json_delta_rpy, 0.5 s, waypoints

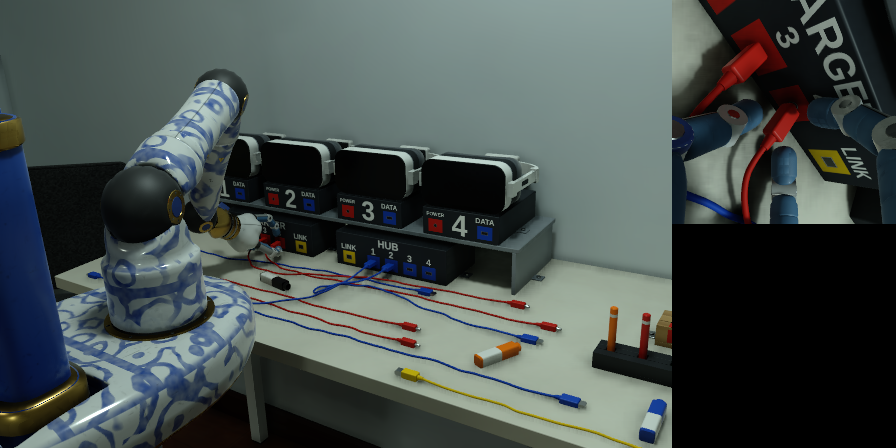R 634 294 31, 85 -1 -53, 26 -87 43, 32, tips 0 -24 147, 22 13 147, -19 11 146. Base. Camera -520 -771 612, 75 57 -33, 58 -81 -6

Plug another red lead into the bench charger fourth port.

{"arm": {"position": {"x": -23.7, "y": 1.0, "z": 3.1}, "rotation": {"roll": -0.1, "pitch": 2.9, "yaw": 0.9}, "grip": 0.20, "thumb": {"thumb_x": 0.0, "thumb_y": 1.0, "thumb_z": 0.0}, "index": {"index_x": -2.0, "index_y": -1.0, "index_z": 0.0}, "middle": {"middle_x": -0.7, "middle_y": 0.6, "middle_z": -0.2}}, "base": {"forward": 0.0, "left": -0.1, "turn_left": 0.0}}
